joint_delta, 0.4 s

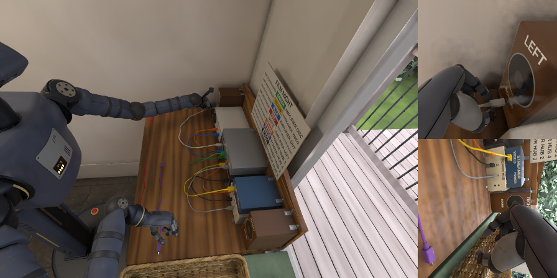R joints 70 50 -98 136 13 -94 49, 457 -207 96, 30 -55 -78, 89 46 2, 16, tips 15 25 124, 15 69 125, 6 44 74, -10 40 66, -21 39 59. L joints 44 28 -7 50 -10 -60 106, 710 569 44, 63 2 -78, 12 -99 7, 7, tips 11 -31 123, 15 -61 126, 7 -45 63, -10 -43 56, -22 -42 51. Torso joints 678. Base. Camera 502 -438 870, 14 66 -74, 99 -11 9

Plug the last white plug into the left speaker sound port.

R500499500499500500500500t500500501i500500500m500500500r500500500l500500500 L492495512518488461533502t503502501i500497499m500502509r500502509l501502508 B500500501
